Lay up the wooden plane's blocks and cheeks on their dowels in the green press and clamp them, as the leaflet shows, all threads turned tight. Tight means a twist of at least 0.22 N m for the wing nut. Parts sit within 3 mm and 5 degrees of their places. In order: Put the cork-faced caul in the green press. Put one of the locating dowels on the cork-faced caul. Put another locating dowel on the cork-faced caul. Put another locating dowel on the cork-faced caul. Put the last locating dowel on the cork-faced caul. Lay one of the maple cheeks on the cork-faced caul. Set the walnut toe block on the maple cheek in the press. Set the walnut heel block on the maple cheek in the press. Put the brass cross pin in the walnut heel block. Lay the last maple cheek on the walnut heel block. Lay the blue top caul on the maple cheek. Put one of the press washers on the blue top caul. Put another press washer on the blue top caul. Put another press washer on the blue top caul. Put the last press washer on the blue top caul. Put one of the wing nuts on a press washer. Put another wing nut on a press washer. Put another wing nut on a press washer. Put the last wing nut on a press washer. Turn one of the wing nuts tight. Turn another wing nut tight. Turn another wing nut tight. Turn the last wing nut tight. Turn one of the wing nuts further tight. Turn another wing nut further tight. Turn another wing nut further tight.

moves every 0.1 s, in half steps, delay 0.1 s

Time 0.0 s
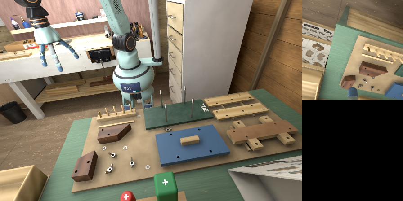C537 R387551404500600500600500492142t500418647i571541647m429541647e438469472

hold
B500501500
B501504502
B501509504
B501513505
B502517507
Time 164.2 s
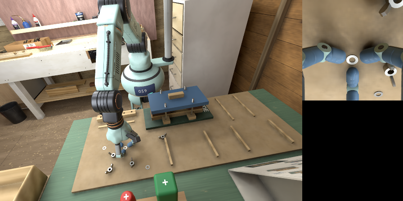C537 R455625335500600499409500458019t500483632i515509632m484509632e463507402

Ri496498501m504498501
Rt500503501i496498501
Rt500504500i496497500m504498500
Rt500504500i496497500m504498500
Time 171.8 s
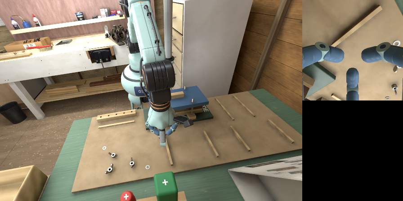C537 R492607326500600500411500455026t500479633i519511633m482511633e481506404

R437536435
R444538445498502501500
R458540456
R478540474498502501500
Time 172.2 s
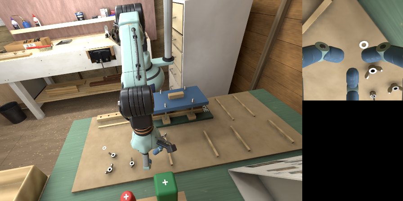C537 R480615314500600500410500456026t500479633i519511633m482511633e476520395

R489538489
R496522495
R499506498
hold
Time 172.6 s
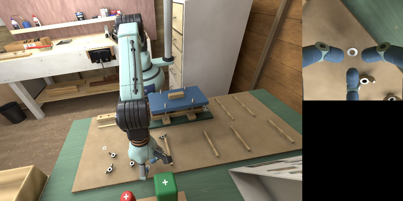C537 R478620312500600500410500457026t500479633i519511633m482511633e475525393

hold
R500508500
R500518500
R501520502
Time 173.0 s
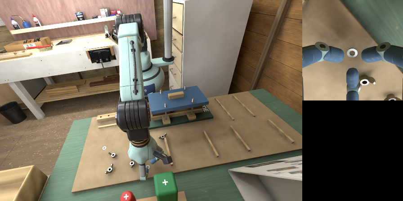C537 R478622313500600500410500457026t500479633i519511633m482511633e475525393

R501514502
R500510500
R500510500
hold
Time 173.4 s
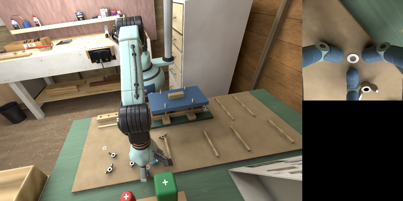C537 R478624313500600500410500457026t500479633i518511632m482510632e475526392

hold
Rt500505500i496497500m504498500
hold
Rt500505500m504498500
Rt500504500i496498500m504498500
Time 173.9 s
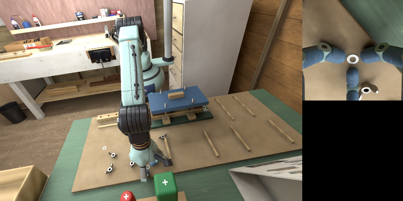C537 R478624313500600500410500457019t500483632i516509632m484509632e475526392

Ri496498500m504498500
Rt500504500i496498500m504498500
Rt500504500i496498500m504497500
Rt500504500i496498500m504497500
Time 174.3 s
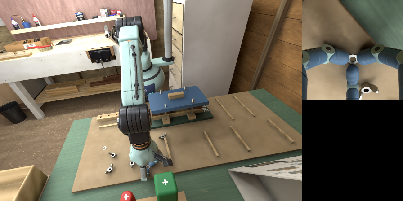C537 R479624313500600500410500457011t500487632i512507632m488507632e475526392

Rt500499500i499500500m500499500
Rt500501498i497498497m503498497
Rt500503497i495497496m505497496
hold
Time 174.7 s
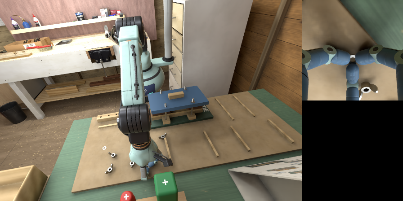C537 R478624313500600500410500457010t500487633i511506633m489506633e475526392

Ri496498497
Rm504498497
hold
hold
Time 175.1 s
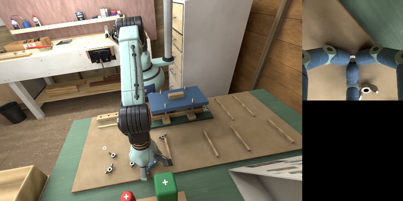C537 R478624313500600500410500457010t500487632i511506632m489506632e475526392

R500494500
R500486500
R500478500
R502472503
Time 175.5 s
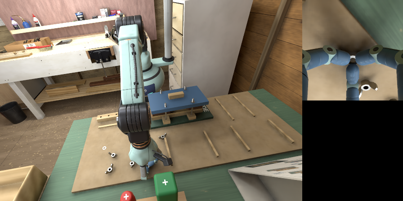C537 R478622313500600500410500457010t500487632i511507632m489507632e475525393

R510464523
R521456547
R530448565
R535446577
